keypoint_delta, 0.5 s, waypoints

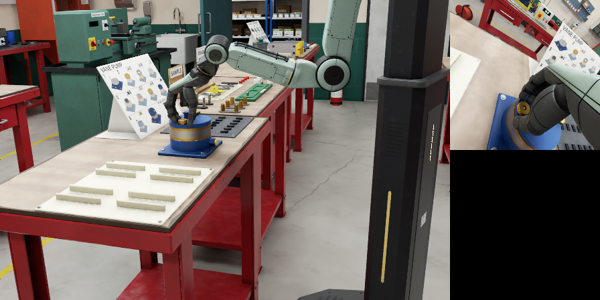R -145 374 1524, -4 100 3, -81 -5 59, 38, tips 20 28 149, 31 84 150, 8 84 149, -13 48 79. Base. Camera 490, -1 30 95, 100 2 0

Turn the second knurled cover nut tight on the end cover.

R502501505511499511484499475t500500500i500500500m500500500r500500500 B500500500
